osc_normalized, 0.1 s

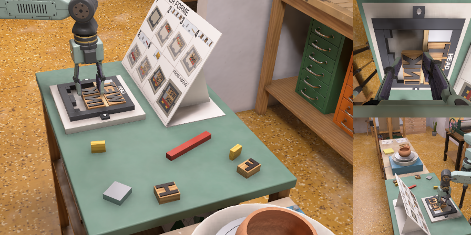R 582 191 59, 0 0 -100, 100 -9 0, 49. Base. Camera 253 -916 713, 41 73 -55, 88 -47 4

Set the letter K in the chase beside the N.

[0.000, 0.000, 0.000, 0.000, 0.000, 0.000, -0.07, 0.000, 0.000, 0.000]
